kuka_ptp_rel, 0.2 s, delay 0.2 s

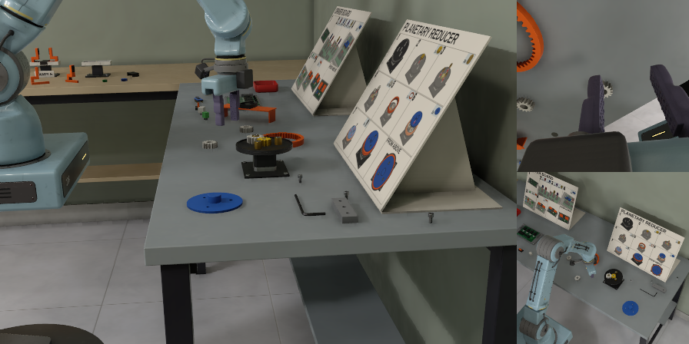R joints -7 31 -7 114 -4 41 22, 521 10 83, 1 0 -100, -60 -80 -1, 42. Torso joints 416. Camera 469 -1267 349, 8 95 -29, 100 -9 -2

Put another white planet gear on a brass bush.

PTP_REL {A1 -2.85, A2 0.64, A3 1.12, A4 2.43, A5 0.29, A6 -3.82, A7 1.26}
